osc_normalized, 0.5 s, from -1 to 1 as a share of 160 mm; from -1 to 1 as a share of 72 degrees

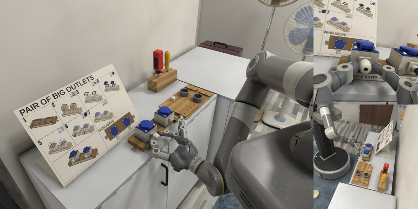R 512 179 51, 92 40 1, 40 -91 11, 23, tips 0 -25 176, 30 124 158, 0 21 179, -30 122 160. Base. Camera -88 411 674, 76 -29 -58, -36 -93 -1

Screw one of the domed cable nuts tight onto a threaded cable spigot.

[0.003, -0.003, 0.007, -0.456, -0.220, 0.065, 0.91, 0.000, 0.033, 0.002, 0.000, 0.007, -0.011, 0.000, -0.045, -0.004, 0.000, 0.017, -0.019, 0.000, 0.000, 0.000]
